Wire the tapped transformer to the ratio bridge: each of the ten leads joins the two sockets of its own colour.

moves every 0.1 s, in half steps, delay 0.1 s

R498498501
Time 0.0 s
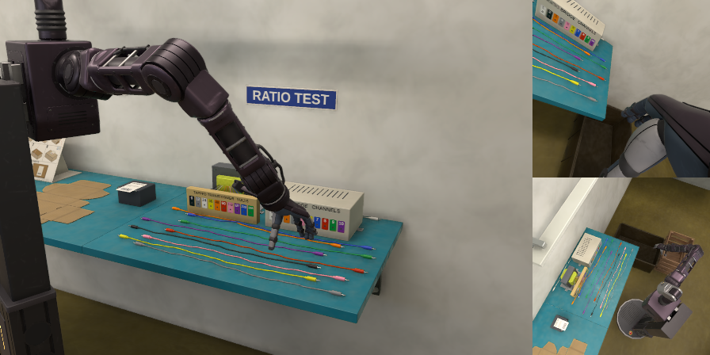C517 R512614495500600500576500565080t513490603i518589604m503590605r489590602l476588586e459517462

Rm500499500
Ri498500500m500484499r500491501l500498501
R497500503i496500500m500463488r500464495l502480506
Ri496500500m501453468r502447473l505455497
Ri497500500m502465463r502458456l506449473
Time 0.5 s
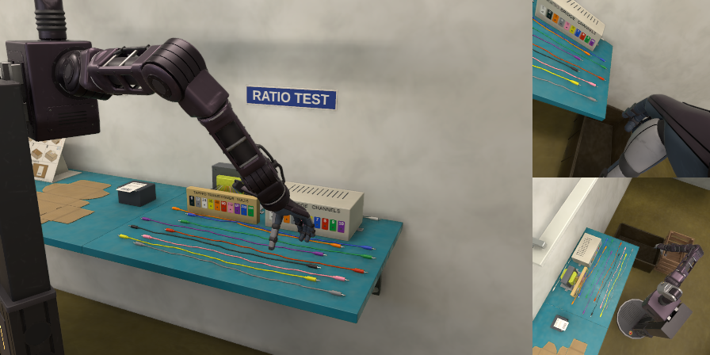C517 R512614495500600500576500565068t513490603i514589604m504551592r489552595l478564591e459517462

Rm501485474r502481463l503469461
Rl501490471
R498498501m500499495l500500487
Rm500500496r500501496l501500495
R497498503l501501497
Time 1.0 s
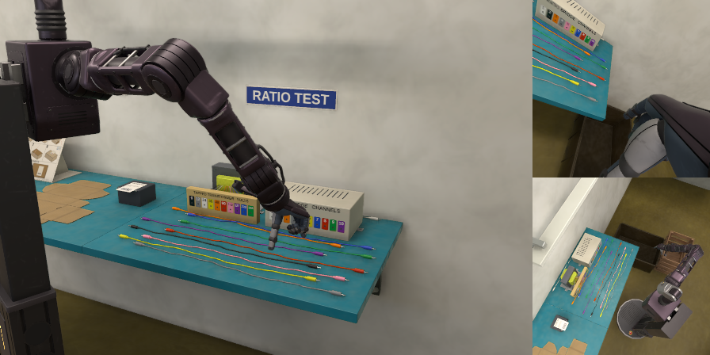C517 R512614495500600500576500565060t513489603i513589604m505536565r491533558l482532552e459517462

R496500508r500500498
R494504519504502501500
R493508530507504502500
R491510543509506501500
R488512554511508503500
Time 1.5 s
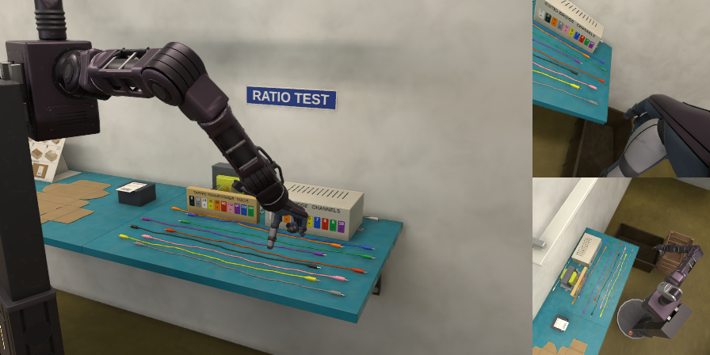C517 R512615499499600503577499564061t513489603i513589604m505536563r492533556l482533550e459519462

R486510568516510503500
R484508575518512503500
R484504581520514504500
R484496587522518503500
R486488587523520505500e480566492
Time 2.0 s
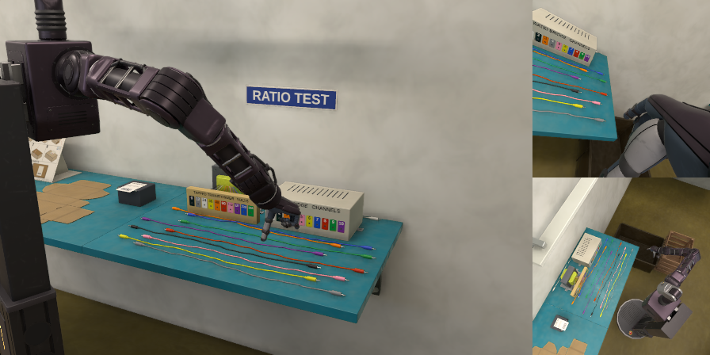C517 R508617519497598519584492554061t513489603i513589604m505536563r492533556l482533550e457532460

R485478585525524505500e474574492
R488468573527528506500e468576492
R491458564527532506500e462578493
R495448550528536508500e454582496
R500440532528540508500e446582496
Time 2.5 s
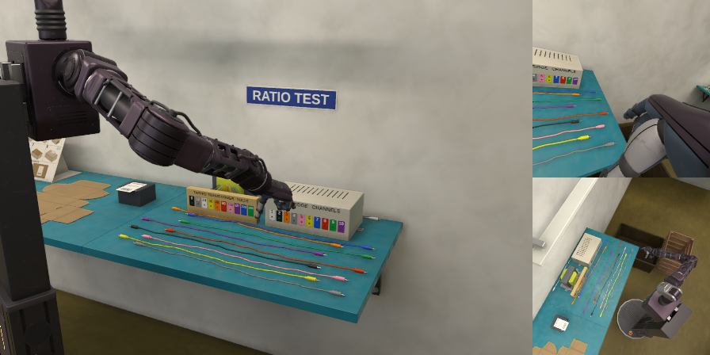C517 R506608536499592540595488530061t513489603i513589604m505536563r492533556l482533550e449550458

R500434506530546507500e439582499
R501432479528550508500e429582500
R503428451525554505500e420582507
R518410438513544483500e422590525
R540388441494526449500e439598553
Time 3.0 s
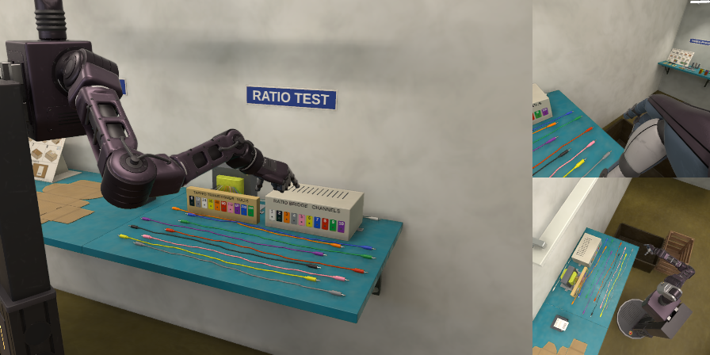C517 R508590530517582555598488488061t513489603i513589604m505536563r492533556l482533550e432570459

R554376445472514425500e461602582
R553376437453518421500e478598606
R539390418446528429500e486590624
R519408403442540443500e493578639
R500430391438550459500e498564650
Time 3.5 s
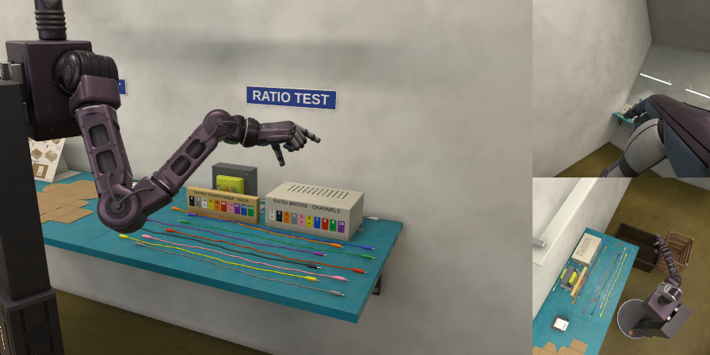C517 R520563510568571520573433486061t513489603i513589604m505536563r492533556l482533550e426592484

R484452379439560475500e509546663
R466470364449572491500e522526678
R445496356463580508500e535502686
R427520366477580520500e547476683
R428520389489568525500e563452654
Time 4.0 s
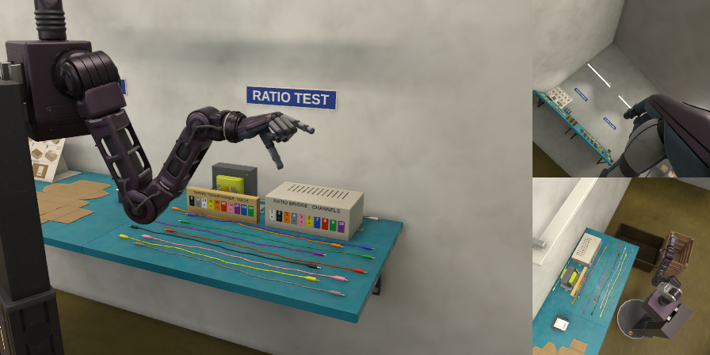C517 R510559475562565456560424475061t513489603i513589604m505536563r492533556l482533550e430597524

R438502407496558520500e584430618
R446490419504548518500e599416590
R448498431508542518500e597406574
R447512446513536521500e591398565
R447526465519530525500e579392556
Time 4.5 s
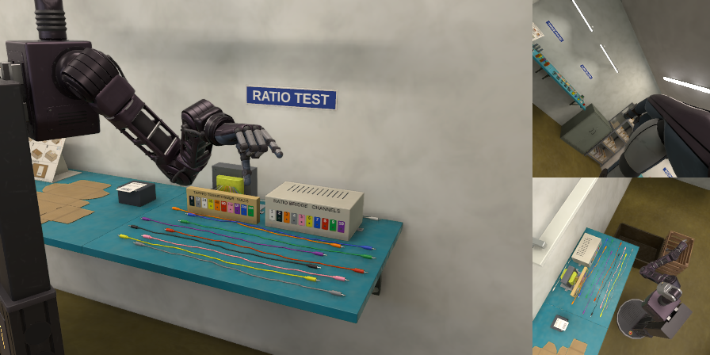C517 R495562456530575441558437449061t513489603i513589604m505536563r492533556l482533550e450579546

R450538483524524528500e570388549
R456546500526518529500e562386541
R463552516528510529500e551388534
R469554529530502528500e542390526
R477552539530498526500e533394519
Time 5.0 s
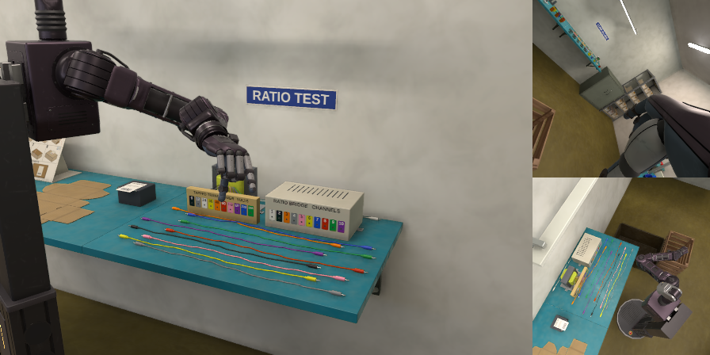C517 R485574457504590458563465431061t513489603i513589604m505536563r492533556l482533550e463553556

R482548548530494526500e526398515
R486542555530490522500e520404510
R490536560530486520500e515410501
R494532559526484517500e511420501
R498526558523482513500e508426498
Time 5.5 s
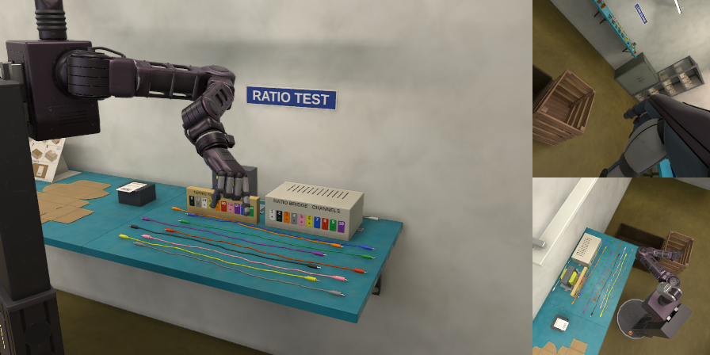C517 R481585471489597480573494432061t513489603i513589604m505536563r492533556l482533550e467531559

R499520555521484512500e504430499
R500514551518484511500e502442493
R500510544515486508500e501448496
R500506538514488504500e500462494
R499504530511490503500e501470496
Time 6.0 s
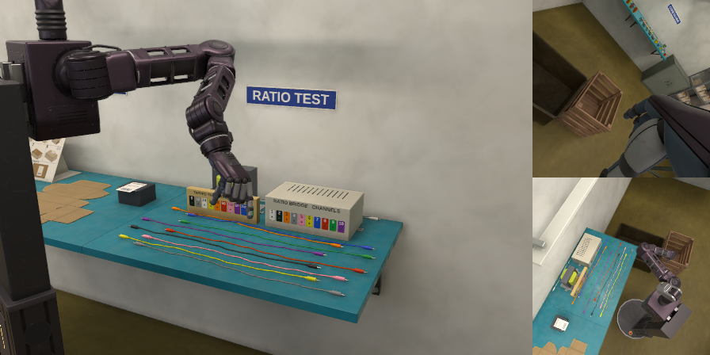C517 R482589483483598492581509442061t513489603i513589604m505536563r492533556l482533550e468517558

R499502521508492504500e500482494
Re501486496
R497500505
hold
hold
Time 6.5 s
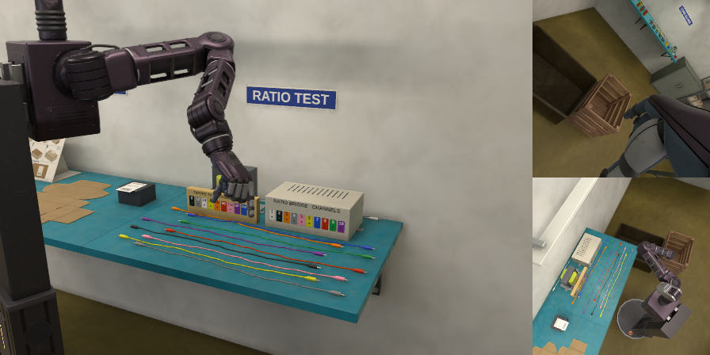C517 R482590486482598495583512445061t513489603i513589604m505536563r492533556l482533550e467514558

R498498501
hold
hold
R496498501
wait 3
B500500502
B501500506
B503500513
B504500519
B506500526
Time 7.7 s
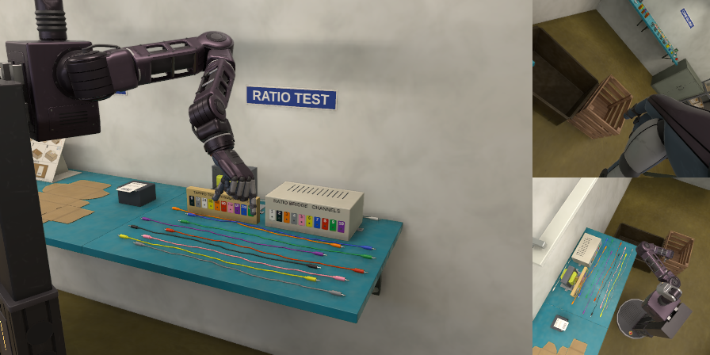C517 R484589490482598494585512448061t513489603i513589604m505536563r492533556l482533550e467514562

B507500532
B508501539
B509501544
B511501549
B512501555
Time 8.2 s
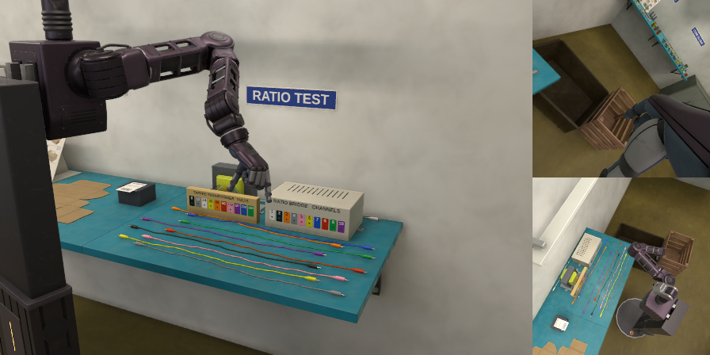C517 R492589511483598492591512461061t513489603i513589604m505536563r492533556l482533550e465514580

B513501561
B513501564
R496498501 B514501569
B515501573
B516501576
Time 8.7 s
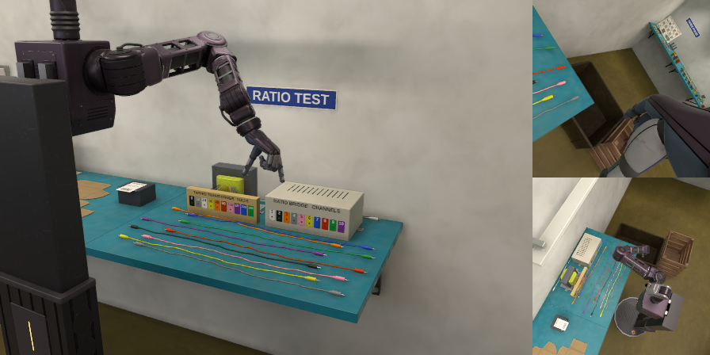C517 R499589548486598488598512484061t513489603i513589604m505536563r492533556l482533550e456514609

B517502579
B518502583
B518502584
B518501587
B518502588
